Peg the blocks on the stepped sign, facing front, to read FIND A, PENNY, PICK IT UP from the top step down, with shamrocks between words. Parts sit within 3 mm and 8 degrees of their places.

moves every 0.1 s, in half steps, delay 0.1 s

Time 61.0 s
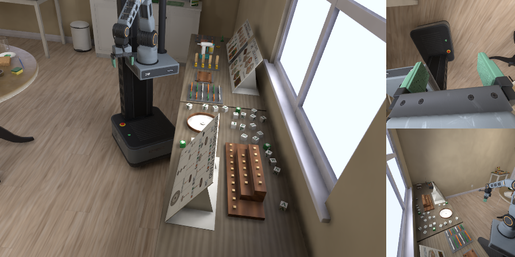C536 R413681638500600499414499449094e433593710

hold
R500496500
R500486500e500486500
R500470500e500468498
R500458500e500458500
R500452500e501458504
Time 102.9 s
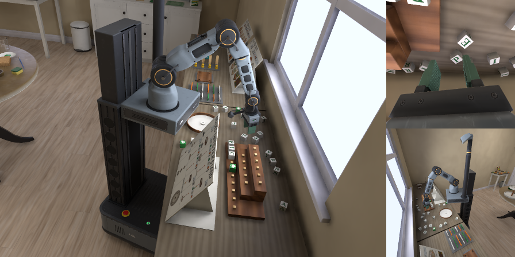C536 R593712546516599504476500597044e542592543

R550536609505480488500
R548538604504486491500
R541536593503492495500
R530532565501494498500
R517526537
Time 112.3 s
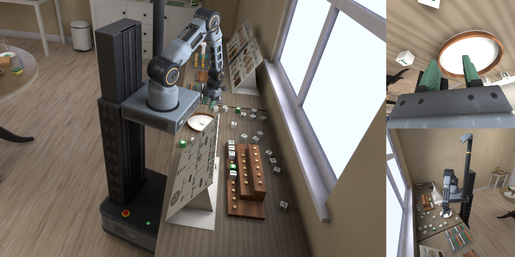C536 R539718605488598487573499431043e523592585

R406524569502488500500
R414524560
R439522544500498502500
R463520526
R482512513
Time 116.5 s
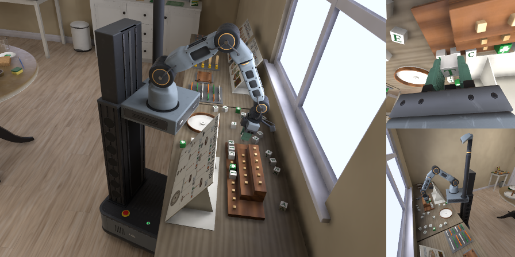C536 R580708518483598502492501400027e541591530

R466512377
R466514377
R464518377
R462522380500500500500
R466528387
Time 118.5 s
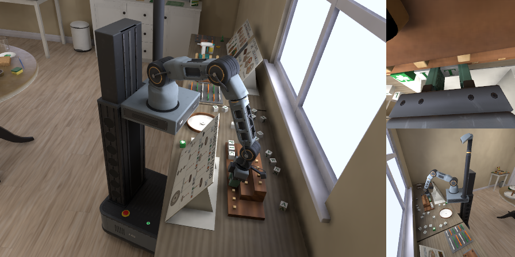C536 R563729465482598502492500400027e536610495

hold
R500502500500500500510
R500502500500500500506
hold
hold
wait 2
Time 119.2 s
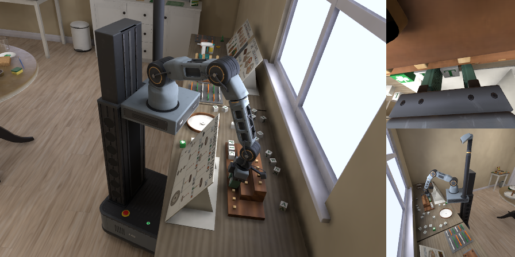C536 R563729465482598502492500400037e536610495

hold
hold
R500474500
R500448500500500500511
R503444505
R508456515
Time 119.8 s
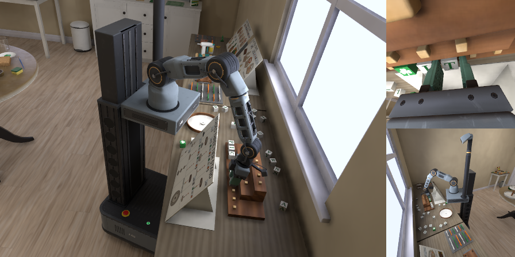C536 R563723465483598501492500400033e535606496

R518466547
R522476583
R526484605
R528492615
R529494618
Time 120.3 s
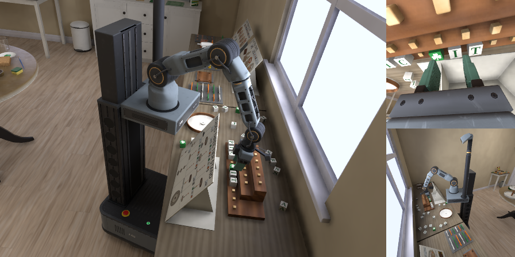C536 R568715482482598501492500400044e536597506

R527496619500498500500
R527498619500490498500
R526498621501482496500
R524496622502470493500
R521498620502462491500
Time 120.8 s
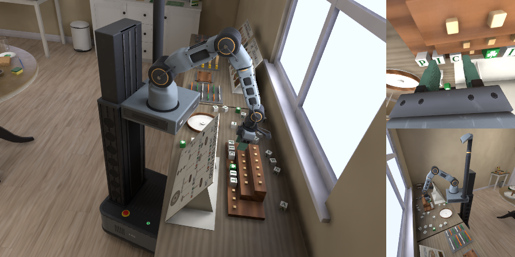C536 R576714515484599499499499400044e541593526

R517498619504460491500
R512498623504458491500
R508498624504458491500
R503498623504458491500
R497498622506458490500
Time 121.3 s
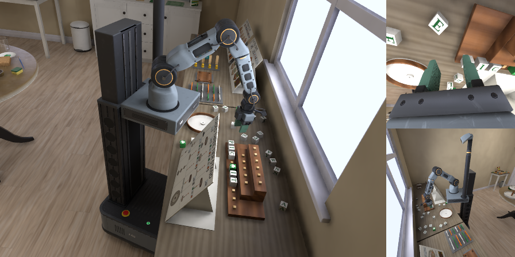C536 R580713549493600497537500407044e541591547

R491498624506460492500
R487496623505468495500
R485498623505476497500
R483500622
R483502622502496500500
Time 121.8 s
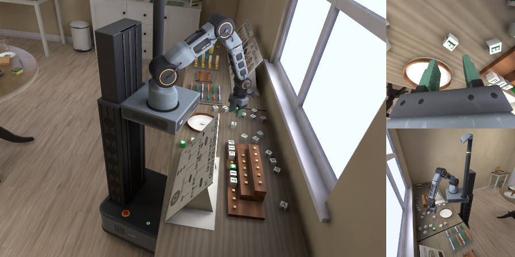C536 R578712583500600499564500424044e536592566

R483508622
R482520618
R485538605
R488552583
R492550551
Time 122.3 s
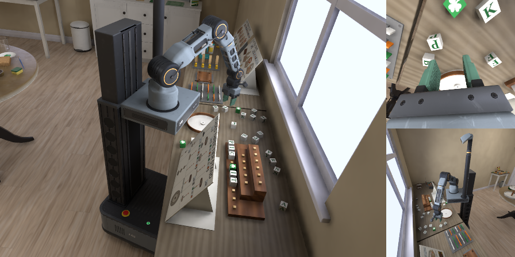C536 R573715612500600500566500425044e532600583

R497540521
R501522506
R500508502
hold
hold
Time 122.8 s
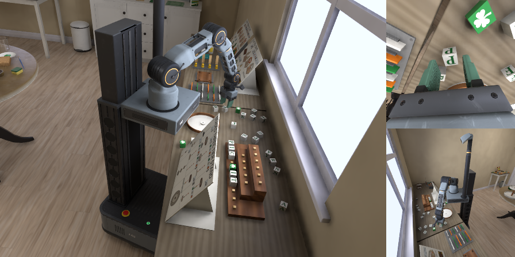C536 R572725622500600500566500425044e533609589

R502524500500498500500
R502546500500498500475
R500542500
R500522500
R500508498
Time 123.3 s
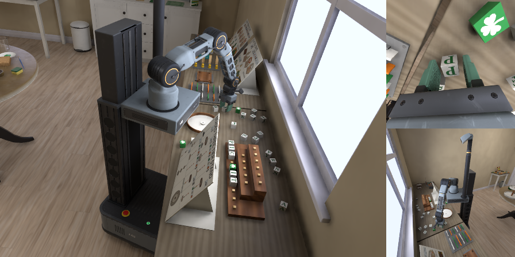C536 R572732622500600500566500425044e535614590

hold
R500500500
hold
hold
hold
R498488492
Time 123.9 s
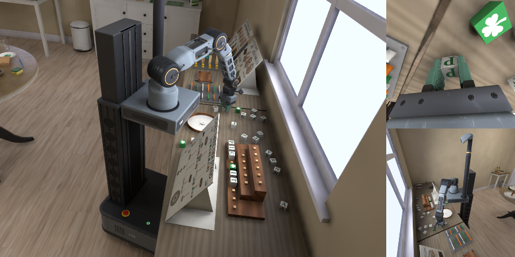C536 R572733622500600500566500425027e535615590

R499474480
R498468443500508500500
R496470406500518500500
R495472386500534500500
R494474376498550500500
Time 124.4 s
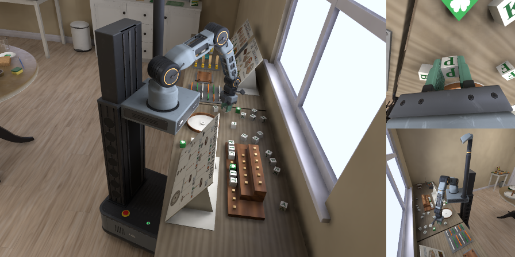C536 R571727610500600501561500421027e536606583

R493476372498568500500
R493476370498584500500
R493476370498594500500
R495478369498596500500
R495480371498596500500
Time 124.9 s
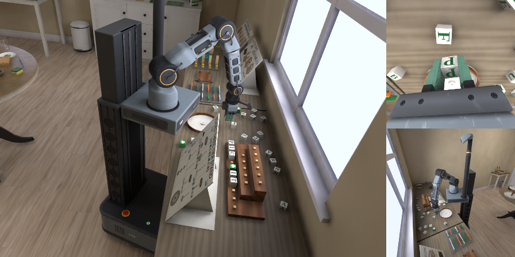C536 R569721578500600501507501400027e539593563

R493480372498598500500
R493482370498598500500
R495484369498598500500
R495488369498598500500
R494492368498598500500
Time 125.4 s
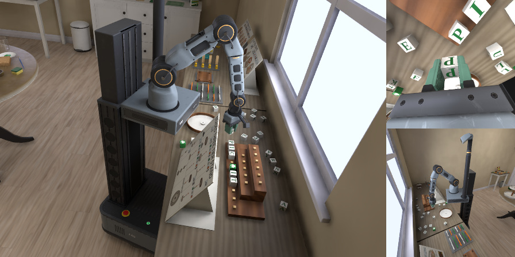C536 R567715539500600501418500442027e538587540

R494494368498598500500
R494498368498598500500
R494502368498596500500
R494506368498596500500
R494508368498598500500
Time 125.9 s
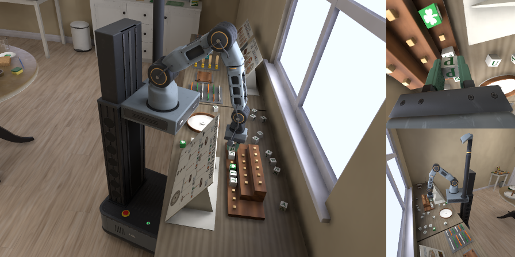C536 R565714503500600500405500531027e534587517

R494508368498598500500
R494510368498596500500
R494510368498592500500
R494510368498582500500
R494512368500568500500
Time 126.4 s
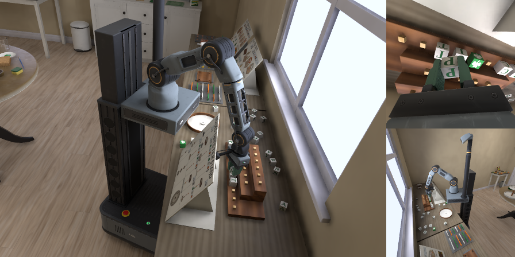C536 R562716467500600500466500594027e529596497

R494514374500548500500
R495514386498532500500
R498516416498516500500
R499516447498506500500
R500510475
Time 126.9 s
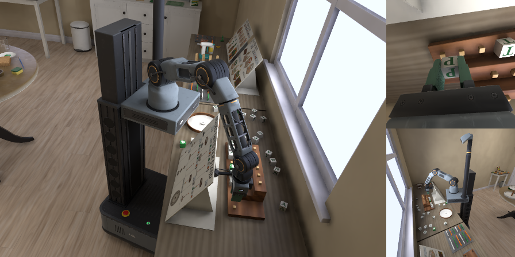C536 R560720436500600501507499600027e524611483

hold
hold
R502512500
R502526500
R502528500
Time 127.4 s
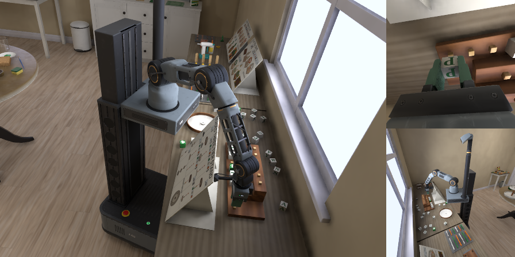C536 R560722433500600500508500600027e524614481

R500524500
R500522500
R500520500
hold
hold
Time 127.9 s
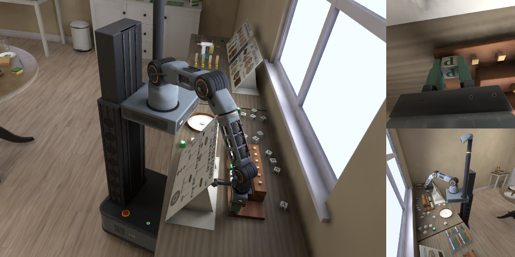C536 R561729432500600500508500600027e525619480

hold
hold
R500502500500500500510
R500500500500500500506
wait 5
R500478500
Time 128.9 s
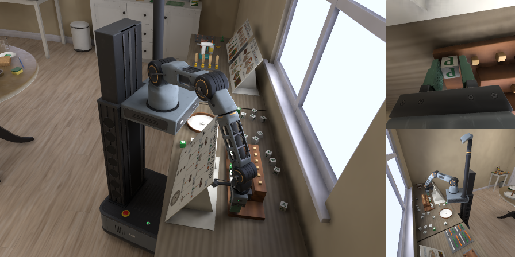C536 R561729432500600500508500600033e525619480

R501456504500500500511
R507446521500496500500
R513450546500488500500
R525456578500470500500
R531464601502452500500
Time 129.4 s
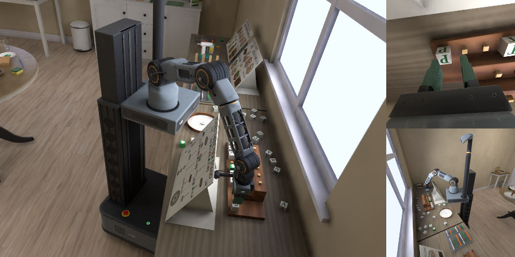C536 R562718438500600499503501600041e525609484

R533474609502430501500
R531482608500412502500
R528486598500406500500
R526488590502404500500
R525490586502404500500
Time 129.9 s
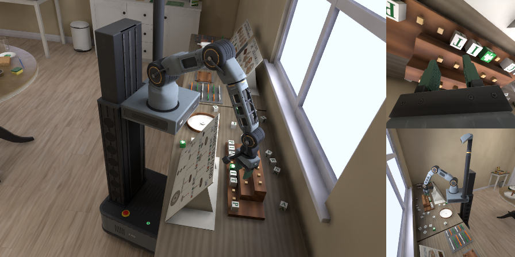C536 R571711466500600499439501579044e531596499

R525490586502404500500
R525490584502404500500
R525490584502404500500
R527492584502406500500
R525494586500404500500
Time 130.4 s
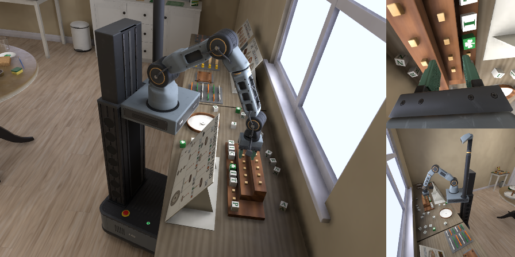C536 R578708490500600500400500498044e534591513

R525494584500404500500
R525496584502404500500
R525498584502404500500
R525500584500406500500
R525502586500406500500
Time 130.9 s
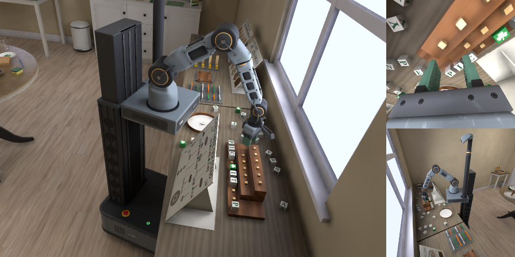C536 R585707514500600500442500419044e538589526

R525504586502404501500
R525504584502404501500
R525506584502404500500
R525508584502404500500
R525510584502406500500
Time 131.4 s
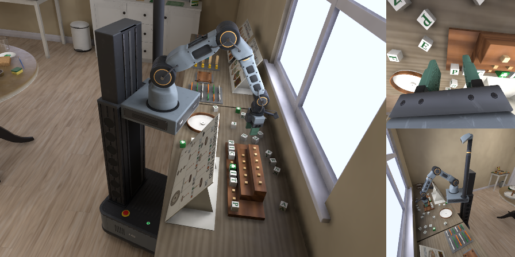C536 R593708538500600500530500405044e542592539

R525512584502404500500
R525512584502404500500
R523512585500406500500
R525512584500404500500
R525514586502404500500
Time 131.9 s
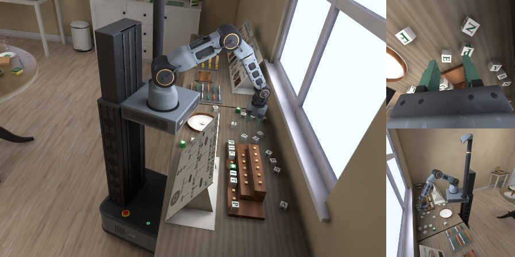C536 R600711561499600500594500466044e545599552

R526516590502406500500
R529518600502410500500
R531524608502418500500
R530532606502438500500
R527538592502460500500
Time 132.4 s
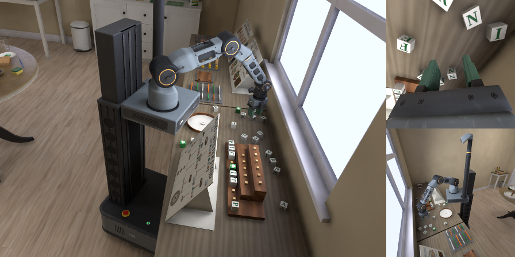C536 R608716588499600500586501551044e548612567

R517538562502480500500
R508534531
R504518509501500498500
R502506501
hold
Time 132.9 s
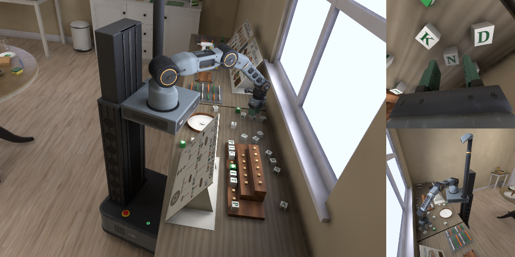C536 R612725603500600500575500566044e549628574

hold
R502522500500500500500
R502544500500498500475
R500540498
R500522498
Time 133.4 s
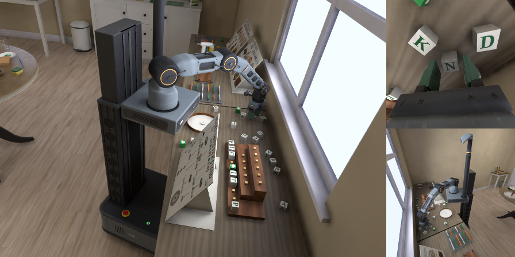C536 R613731603500600500574500567044e550633574

R500508500
R500504500
hold
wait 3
R500486500
R498468499500502500500
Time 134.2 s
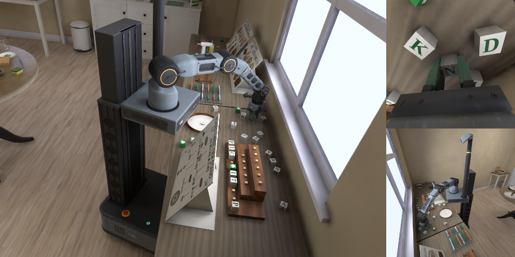C536 R613733603500600500574500567027e550635574

R494454483500506500500
R486448458500510500500
R480450427500522500500
R476454401499538502500
R473460391499552502500
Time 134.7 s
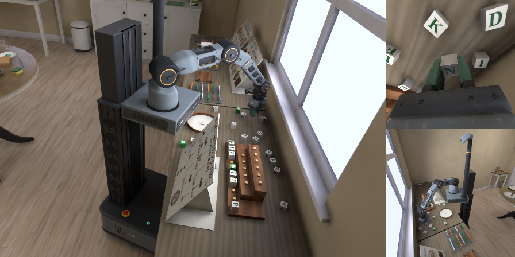C536 R610721594501600501580499559027e549618569

R470462388498562500500
R470464386498568500500
R472464385500572500500
R471468383500572502500
R471472383499570502500
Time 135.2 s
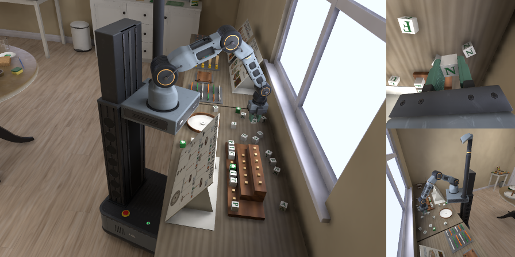C536 R601711563501600501600499504027e545599553

R471476383498570500500
R471480383498570500500
R471484382499572502500
R470488380499572502500
R472494379498570500500
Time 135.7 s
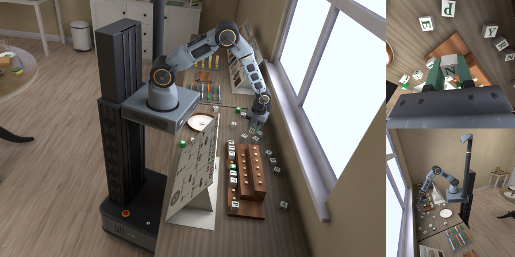C536 R593704531500600500580500441027e540590536

R470498380500570500500
R470500380500572500500
R470502380498570500500
R471506382498562500500
R471512383498554500500
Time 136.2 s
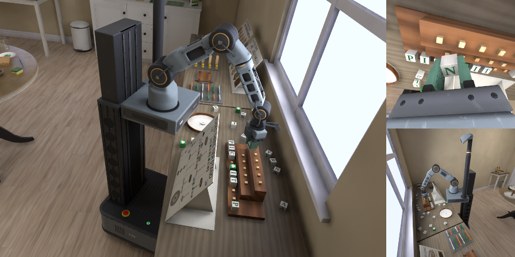C536 R584704498500600501525501403027e535589518

R473522389498540500500
R476528403498526500500
R484532436500514500500
R494530467
R499518486
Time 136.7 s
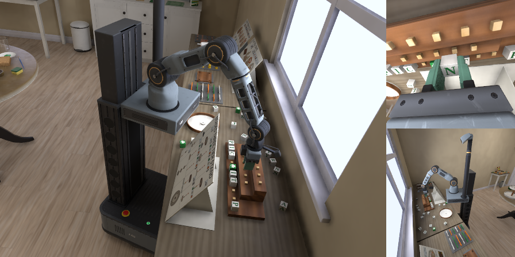C536 R577710471500600501492501400027e533596503

hold
hold
hold
hold
R500510502
R499520502
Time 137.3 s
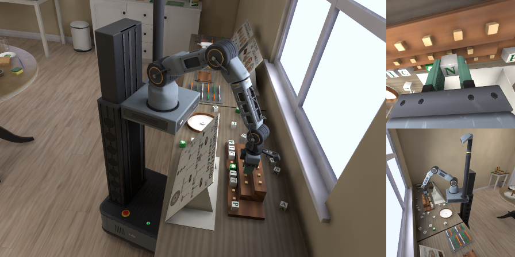C536 R576712470500600500492500400027e533598501

R500524502
R500520500
R500518500
R500518500
R498518500
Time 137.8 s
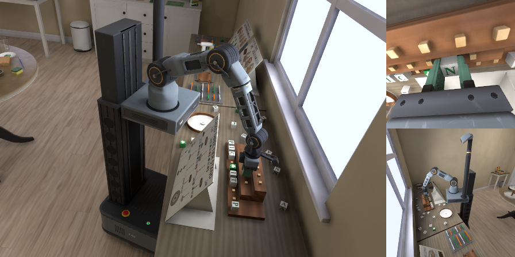C536 R576717470500600500492500400027e535601500

R500522502
R502510500
R500504500
hold
hold
R500502500500500502510
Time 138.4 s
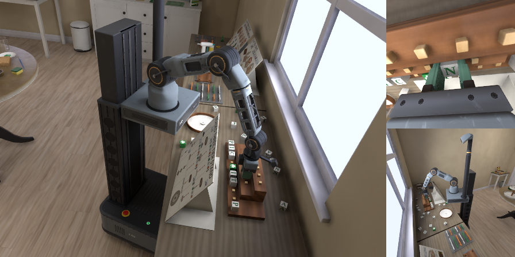C536 R576720470500600500492500400027e536603500

R500500500500500502506
R500500500500500500500
hold
hold
R500500500
